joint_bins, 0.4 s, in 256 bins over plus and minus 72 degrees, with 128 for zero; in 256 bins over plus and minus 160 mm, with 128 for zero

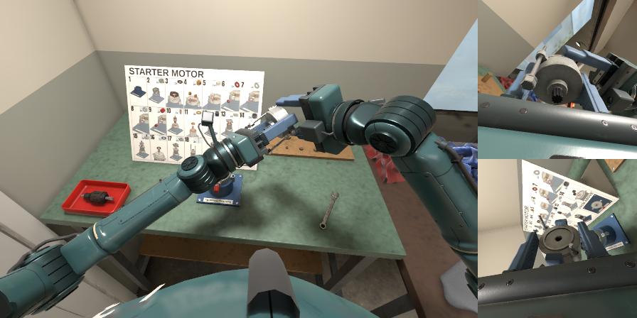R joints 38 30 -34 125 39 -70 95, 505 -55 1126, 69 56 -45, -19 -46 -87, 61. L joints 27 24 -46 106 138 -4 -64, 501 -42 1120, 55 -78 29, -76 -33 56, 63. Torso joints 468. Base. Head 6 46. Camera 110 8 1398, 69 7 -72, 11 -99 0

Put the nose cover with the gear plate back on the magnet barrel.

128 128 128 128 129 128 128 117 128 128 128 128 128 128 128 122 128 128 128 128 128 128
